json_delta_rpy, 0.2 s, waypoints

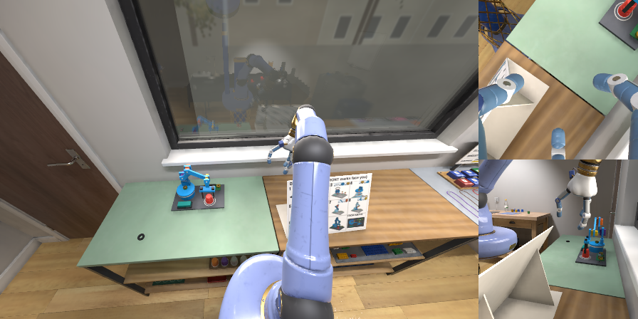R 555 -93 1097, -25 33 -91, 97 16 -21, 88, tips 0 -52 147, 45 26 147, -45 26 147. Base. Camera 24 144 1622, 75 -6 -66, -8 -100 0

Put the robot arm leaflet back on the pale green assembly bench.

{"arm": {"position": {"x": -9.5, "y": -60.4, "z": 3.2}, "rotation": {"roll": -10.0, "pitch": 0.2, "yaw": -0.5}, "thumb": {"thumb_x": 0.0, "thumb_y": -0.2, "thumb_z": 0.0}, "index": {"index_x": -0.3, "index_y": 0.4, "index_z": 0.0}, "middle": {"middle_x": -0.3, "middle_y": 0.1, "middle_z": 0.0}}, "base": {"forward": 0.1, "left": 0.0, "turn_left": 0.0}}
